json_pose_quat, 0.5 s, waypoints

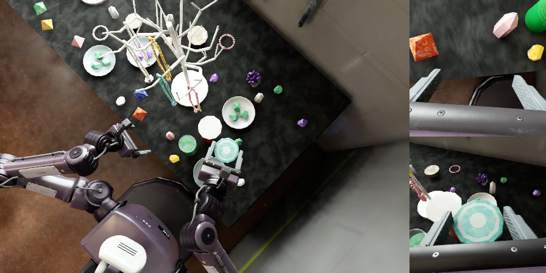R 502 18 261, 74 36 -56, 44 -90 0, 78. L 315 281 61, 39 -19 -90, -17 -98 13, 110. Camera 413 19 1161, 8 9 -99, 71 -71 0
{"right": {"position": [0.502, 0.018, 0.261], "rotation": [0.105, -0.861, -0.198, -0.456], "gripper": 0.078}, "left": {"position": [0.315, 0.281, 0.061], "rotation": [0.084, 0.972, -0.068, 0.206], "gripper": 0.110}}

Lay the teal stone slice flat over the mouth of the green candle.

{"right": {"position": [0.439, 0.033, 0.255], "rotation": [0.105, -0.862, -0.199, -0.453], "gripper": 0.068}, "left": {"position": [0.316, 0.281, 0.062], "rotation": [0.083, 0.972, -0.068, 0.207]}}
